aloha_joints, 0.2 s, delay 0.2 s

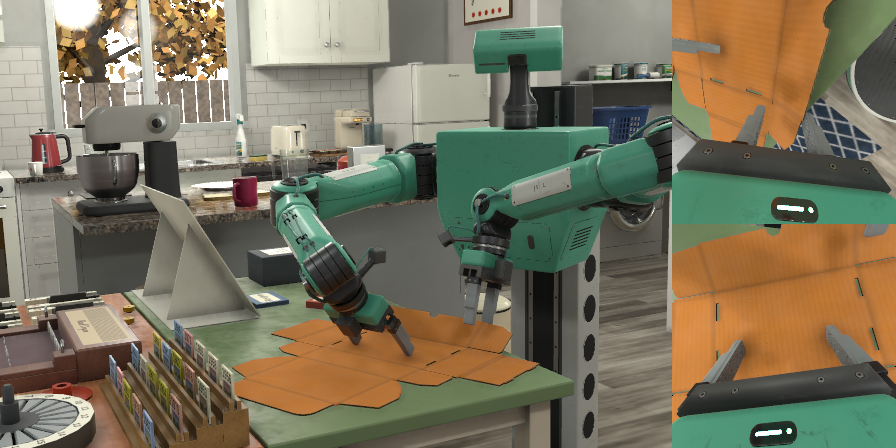R joints 85 9 -98 64 123 -103 56, 560 -8 18, -64 1 -77, 1 100 0, 110. L joints 105 35 -112 137 70 -76 14, 425 115 48, 32 0 -95, -95 2 -32, 51. Torso joints 517. Base. Camera 1717 887 457, -75 -64 -15, -65 76 -4
[1.836, 0.611, -1.950, 2.397, 1.220, -1.335, 0.248, 0.46, 1.490, 0.164, -1.711, 1.114, 2.140, -1.800, 0.980, 1.00, 0.517, 0.000, 0.000, 0.000]

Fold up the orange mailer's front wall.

[1.854, 0.559, -1.918, 2.317, 1.169, -1.351, 0.250, 0.46, 1.472, 0.171, -1.718, 1.132, 2.128, -1.776, 0.971, 1.00, 0.515, 0.000, 0.000, 0.000]
